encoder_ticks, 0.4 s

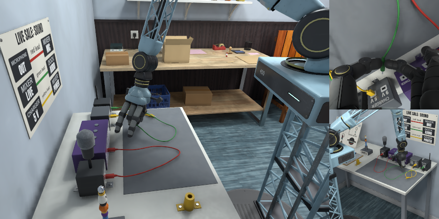R joints 35 54 17 114 6 10 -98, 639 -154 49, 16 19 -97, 37 90 24, 4, tips 0 -16 159, 30 95 176, 0 11 159, -30 95 176. Torso joints 621. Base. Camera 543 669 572, -4 -88 -48, -100 2 3
2448,2657,2237,3346,2113,2160,933,4,0,-16,159,30,95,176,0,11,159,-30,95,176,621,0,0,2048

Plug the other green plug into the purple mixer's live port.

2608,2752,2411,3273,2071,2314,688,0,0,5,143,30,95,176,0,-16,141,-30,94,177,620,0,0,2048
